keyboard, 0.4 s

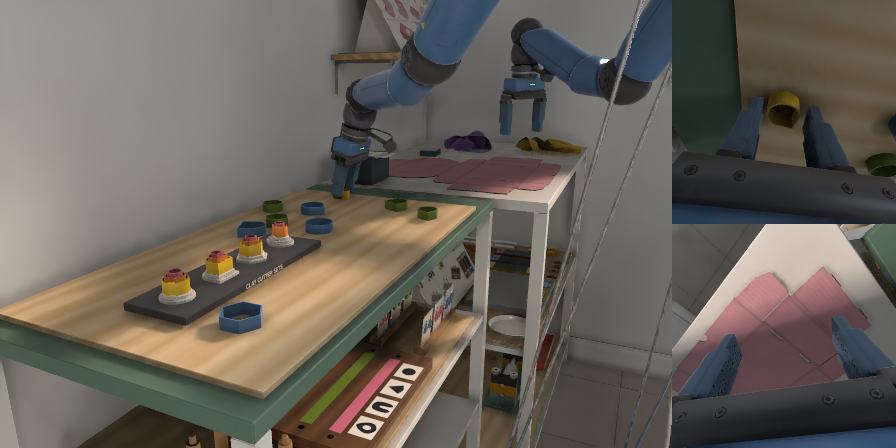R 458 183 1447, 0 100 0, -89 0 -45, 94. L 10 302 1343, -23 97 13, -50 0 -87, 43. Base. Camera 335, -1 28 96, 100 2 0

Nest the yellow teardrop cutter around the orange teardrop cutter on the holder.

L> f6 x14
